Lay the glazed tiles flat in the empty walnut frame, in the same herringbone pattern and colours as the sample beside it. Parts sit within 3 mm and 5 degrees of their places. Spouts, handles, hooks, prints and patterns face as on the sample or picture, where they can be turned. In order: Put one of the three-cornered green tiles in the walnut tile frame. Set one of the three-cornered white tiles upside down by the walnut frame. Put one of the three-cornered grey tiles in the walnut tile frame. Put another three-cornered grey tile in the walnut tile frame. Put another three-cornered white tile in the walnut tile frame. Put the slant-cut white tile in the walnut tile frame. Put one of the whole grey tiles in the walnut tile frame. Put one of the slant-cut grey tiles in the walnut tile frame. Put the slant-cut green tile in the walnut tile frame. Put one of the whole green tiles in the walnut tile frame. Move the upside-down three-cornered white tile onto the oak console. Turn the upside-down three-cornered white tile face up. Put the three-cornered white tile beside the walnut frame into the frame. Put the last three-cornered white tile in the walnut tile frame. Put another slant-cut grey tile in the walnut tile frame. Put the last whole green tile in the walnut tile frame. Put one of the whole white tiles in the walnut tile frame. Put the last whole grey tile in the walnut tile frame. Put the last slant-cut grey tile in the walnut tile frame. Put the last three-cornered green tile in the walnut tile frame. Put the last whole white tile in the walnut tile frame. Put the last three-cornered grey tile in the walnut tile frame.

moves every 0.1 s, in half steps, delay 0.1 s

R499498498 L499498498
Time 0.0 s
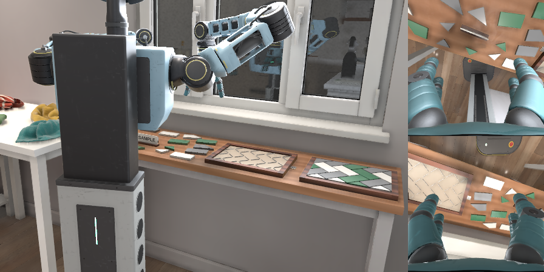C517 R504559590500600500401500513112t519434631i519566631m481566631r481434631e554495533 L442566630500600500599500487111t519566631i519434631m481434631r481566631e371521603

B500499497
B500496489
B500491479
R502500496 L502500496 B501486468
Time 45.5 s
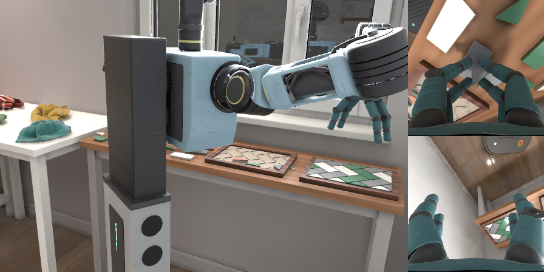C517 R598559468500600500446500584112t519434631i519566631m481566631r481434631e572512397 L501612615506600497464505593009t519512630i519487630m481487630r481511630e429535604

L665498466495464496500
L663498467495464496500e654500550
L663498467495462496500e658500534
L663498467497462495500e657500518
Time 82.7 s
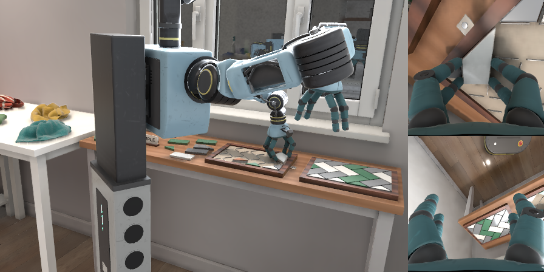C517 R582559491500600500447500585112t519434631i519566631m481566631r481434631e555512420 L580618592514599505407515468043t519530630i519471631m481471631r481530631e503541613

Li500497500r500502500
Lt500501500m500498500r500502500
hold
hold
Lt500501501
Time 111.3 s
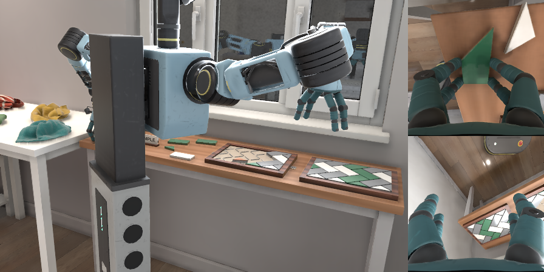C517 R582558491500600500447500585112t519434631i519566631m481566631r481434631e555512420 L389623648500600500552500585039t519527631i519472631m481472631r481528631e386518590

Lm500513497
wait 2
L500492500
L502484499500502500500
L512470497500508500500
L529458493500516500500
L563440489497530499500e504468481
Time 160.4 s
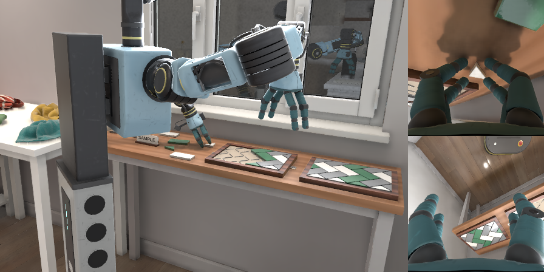C517 R556559492500600500447500585112t519434631i519566631m481566631r481434631e529512421 L506621636547588503494500600024t519520631i519480631m481479631r481521631e411539638

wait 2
L499492498t500499500i500501500m500502500r500498500
L502484499t500496499i500506498m500507498r500493498
L503470501497494507500t500499500i500502500m500503500r500497500
L508460502492486517500t500496499i500507498m500507498r500493498
L514464503488474532500t500501501i500498501m500498501r500502501
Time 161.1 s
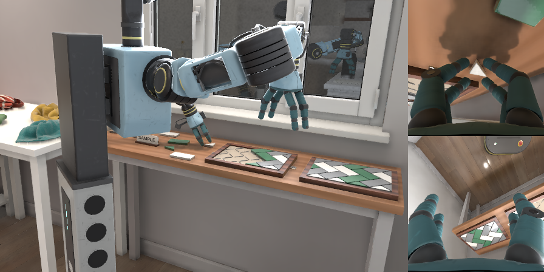C517 R556559492500600500447500585112t519434631i519566631m481566631r481434631e529512421 L507618636545589503492501600019t519518630i519483630m481483630r481517630e412538638

L522476504484464544500
L528490505485456553500
L528502505486456555500
L523508502491462547500
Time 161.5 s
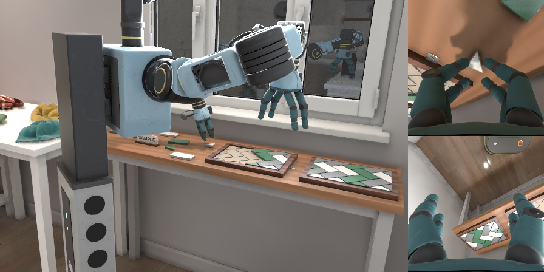C517 R556559492500600500447500585112t519434631i519566631m481566631r481434631e529512421 L510615638520598502470504595021t519519631i519482631m481482631r481518631e429537639

L514510500495472535500
L507506500499484520500
L500502500
hold
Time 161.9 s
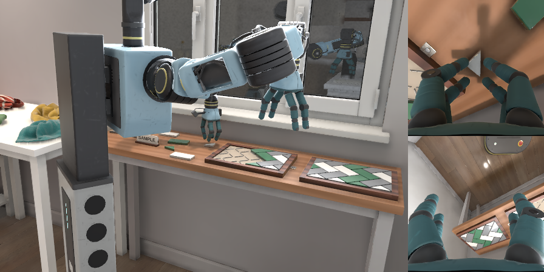C517 R556559492500600500447500585112t519434631i519566631m481566631r481434631e529513420 L512616638500600500455500589021t519519631i519481631m481482631r481519631e439538637

hold
hold
L498512501501498497500
L498524501
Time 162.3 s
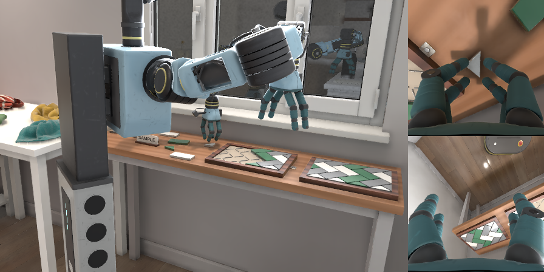C517 R556559492500600500447500585112t519434631i519566631m481566631r481434631e529512420 L512616638500600500455500589021t519519631i519481631m481482631r481519631e439538637

L498532501
L498532501
L500526500e512506497
L498518501
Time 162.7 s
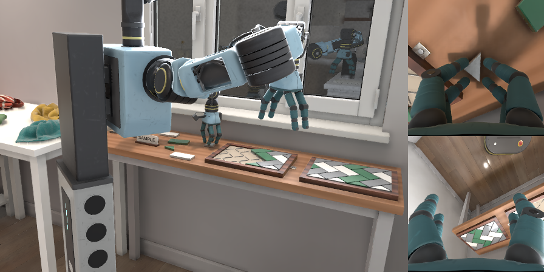C517 R556559492500600500447500585112t519434631i519566631m481566631r481434631e529512420 L512622638500600500454500589021t519519631i519481631m481482631r481519631e440540637

L500508500
L497504499
hold
hold
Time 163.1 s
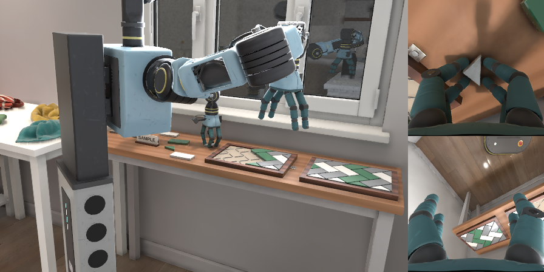C517 R556559492500600500447500585112t519434631i519566631m481566631r481434631e529512420 L512623638501600500454500589021t519519631i519481631m481482631r481519631e441540637

Lt500495500i500504500m500505500r500495500
hold
Lt500494500i500504500m500505500r500495500
Lt500494500i500504500m500505500r500495500
Lt500494500i500504500m500502500r500495500
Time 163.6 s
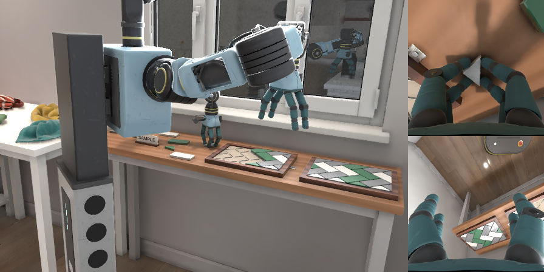C517 R556559492500600500447500585112t519434631i519566631m481566631r481434631e529512421 L512623638500600500454500589012t519514631i519485631m481486631r481514631e441540637

Lt500499500i500501500r500499500
Lt500496498i500505498m500507497r500494497
Lt500493496i500511495m500512495r500490495
Lt500491496i500514494m500515494r500486494
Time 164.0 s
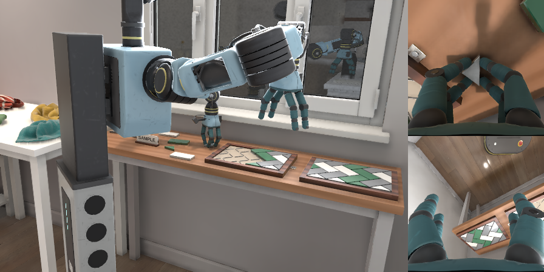C517 R556559492500600500447500585112t519434631i519566631m481566631r481434631e529512421 L512623638500600500454500589009t519511631i519486631m481487631r481513631e441540637

Li500513495r500487495
Li500512495
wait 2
L497492499
L499484498500502500500
L499470496500512500500
L503460491498528501500
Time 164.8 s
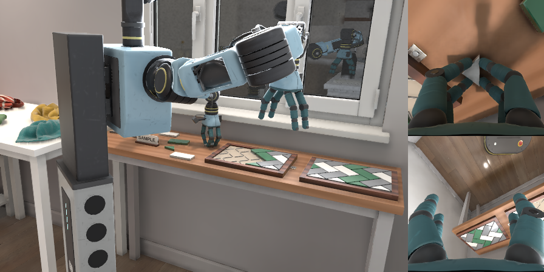C517 R556559492500600500447500585112t519434631i519566631m481566631r481434631e529512420 L512622638501600500455500589008t519511631i519487630m481487631r481512631e440539637

L507458481498552501500
L510460469498572501500
L514470459497584499500
L516478456496590501500
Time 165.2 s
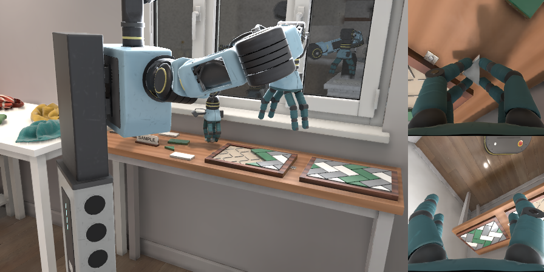C517 R556559492500600500447500585112t519434631i519566631m481566631r481434631e529512420 L514615635500600499485501599008t519511631i519487630m481487631r481512631e441537637

L516488453496592501500
L518494452497592499500e530498492
L517498450496592498500e530494492
L517498450496592498500e528498491
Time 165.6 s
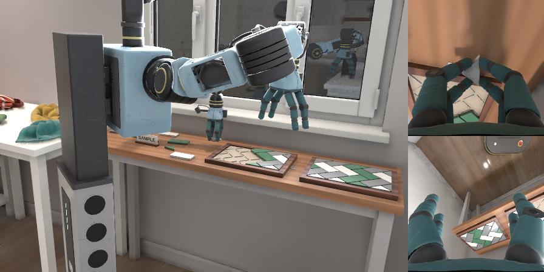C517 R556559492500600500447500585112t519434631i519566631m481566631r481434631e529512421 L517613626499600497538503592008t519511631i519487630m481487631r481512631e445536636

L517500450496592498500e529502490
L518500452496592498500
L518500452495592496500
L518498452493592497500
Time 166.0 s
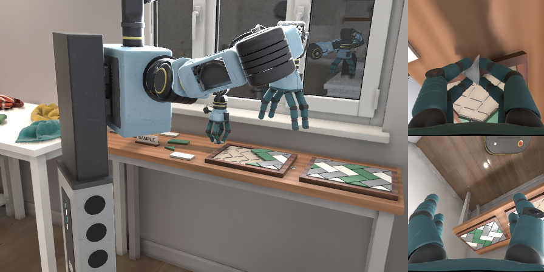C517 R556559492500600500447500585112t519434631i519566631m481566631r481434631e529512420 L520613618498600496581504558008t519511631i519487630m481487631r481512631e450537634

L517498450493592497500
L518498452495592496500
L517500450494592494500
L518500452494590494500
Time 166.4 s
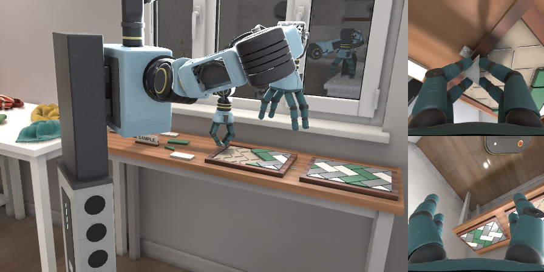C517 R556559491500600500447500585112t519434631i519566631m481566631r481434631e529512420 L524613609497600494600504506008t519511631i519487630m481487631r481512631e455538632

L518500452494590494500
L518498452494590494500
L516498453493592493500
L515498451493592493500
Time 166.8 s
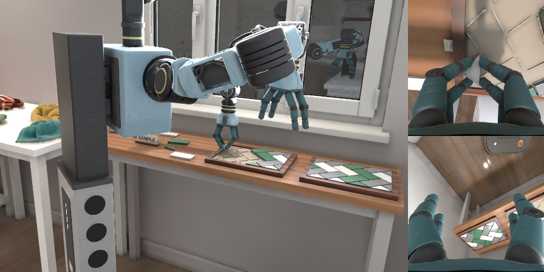C517 R556559491500600500447500585112t519434631i519566631m481566631r481434631e529512420 L527613601496600492589500454008t519511631i519487630m481487631r481512631e460539629

L517498450493592493500e532502479
L518498452493592493500e535498477
L518500452492592491500
L516500453492592491500
